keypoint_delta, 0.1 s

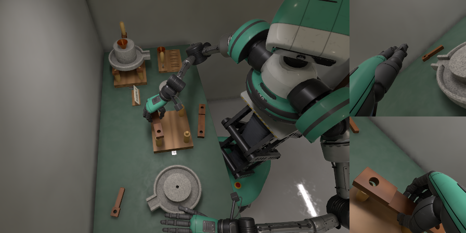R -92 831 550, 0 100 0, -96 0 -27, 30, tips 15 25 124, 21 70 125, 4 70 125, -12 69 122, -27 68 110. L 42 858 103, -46 89 4, 88 46 -9, 29, tips 55 -104 74, 27 -143 97, 5 -153 102, -18 -145 98, -40 -123 85. Base. Camera 976, 0 83 56, 100 0 0

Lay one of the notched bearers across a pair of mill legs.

R501502499486500496515500504t500528491i500485496m500493497r500494499l500501500 L500500500504502500496498501t501500500i500500500m500500500r500500500
